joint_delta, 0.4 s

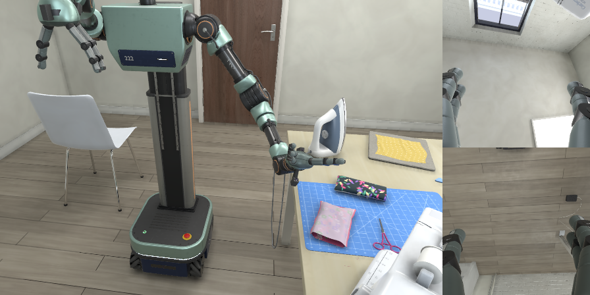R joints 109 -22 6 8 -113 -66, 623 4 1274, 0 0 -100, 0 100 0, 126, tips 0 -75 146, 12 74 147, -12 74 147. L joints 2 37 53 39 64 -67, 526 629 1014, 74 28 61, -15 95 -26, 126, tips 0 75 145, 12 -74 147, -12 -74 147. Torso joints 740. Camera 1298 467 1448, -87 -12 -48, -14 99 0

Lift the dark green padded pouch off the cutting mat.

R499500501499500500500 L369584560484269772500t500500500i500500500m500500500
